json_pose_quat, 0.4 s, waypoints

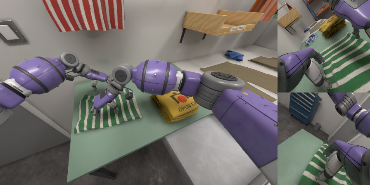R 429 147 865, 0 0 -100, -29 96 0, 67, tips 15 7 125, 21 89 126, 4 89 126, -13 89 122. L 594 208 864, 0 0 -100, -33 95 0, 70, tips 15 -6 125, 21 -89 125, 4 -92 125, -12 -90 122. Base. Head 0 45. Camera 186 0 1248, 71 0 -71, 0 -100 0
{"right": {"position": [0.429, 0.147, 0.865], "rotation": [0.001, -0.146, 0.989, 0.000], "gripper": 0.067, "thumb": [0.015, 0.007, 0.125], "index": [0.021, 0.089, 0.126], "middle": [0.004, 0.089, 0.126], "ring": [-0.013, 0.089, 0.122]}, "left": {"position": [0.594, 0.208, 0.864], "rotation": [0.000, -0.166, 0.986, -0.002], "gripper": 0.070, "thumb": [0.015, -0.006, 0.125], "index": [0.021, -0.089, 0.125], "middle": [0.004, -0.092, 0.125], "ring": [-0.012, -0.090, 0.122]}, "base": [0.000, 0.000, 0.000], "head": [-0.001, 0.784]}

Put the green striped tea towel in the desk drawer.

{"right": {"position": [0.421, 0.154, 0.840], "rotation": [-0.003, -0.151, 0.989, 0.005], "gripper": 0.068, "thumb": [0.015, 0.005, 0.125], "index": [0.021, 0.088, 0.126], "middle": [0.004, 0.089, 0.125]}, "left": {"position": [0.594, 0.207, 0.834], "rotation": [-0.001, -0.150, 0.989, -0.007], "gripper": 0.069, "thumb": [0.015, -0.005, 0.125], "index": [0.021, -0.087, 0.125], "middle": [0.004, -0.089, 0.126], "ring": [-0.012, -0.089, 0.122]}}
